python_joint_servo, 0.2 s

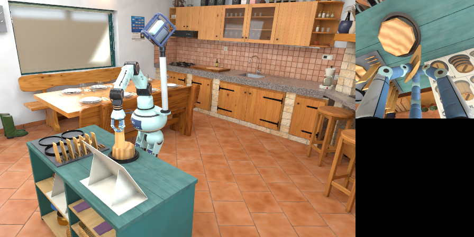R joints -36 43 68 -3 65 -4, 497 364 249, -1 -1 -100, 75 66 -1, 5, tips 0 -14 145, 6 7 143, -6 7 143. Torso joints 311. Base. Camera 1349 1705 897, -69 -65 -34, -69 72 3
arm.servo_j([-0.630, 0.755, 1.193, -0.053, 1.138, -0.075])
arm.gripper.move(0.005)
arm.move_thumb(0.000, -0.014, 0.145)
arm.move_index(0.006, 0.007, 0.143)
arm.move_middle(-0.006, 0.007, 0.143)
torso.move(0.311)
base.move(0.000, 0.000, 0.000)

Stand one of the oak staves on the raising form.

arm.servo_j([-0.632, 0.777, 1.212, -0.065, 1.105, -0.065])
arm.gripper.move(0.000)
arm.move_thumb(0.000, -0.001, 0.139)
arm.move_index(-0.005, -0.003, 0.135)
arm.move_middle(0.005, -0.003, 0.135)
